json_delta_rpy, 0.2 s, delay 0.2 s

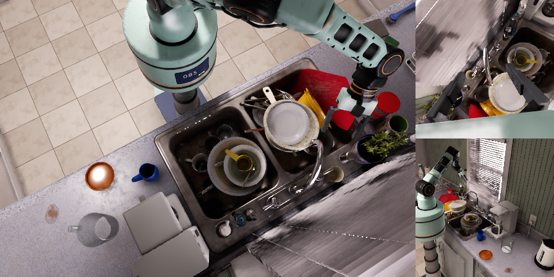R 638 248 397, 43 -39 -81, -69 -72 -2, 80. Camera 659 -204 1192, -24 12 -96, 49 87 -1

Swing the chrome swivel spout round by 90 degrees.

{"arm": {"position": {"x": -1.3, "y": 0.9, "z": -0.6}, "rotation": {"roll": 0.0, "pitch": -0.1, "yaw": 0.2}}}
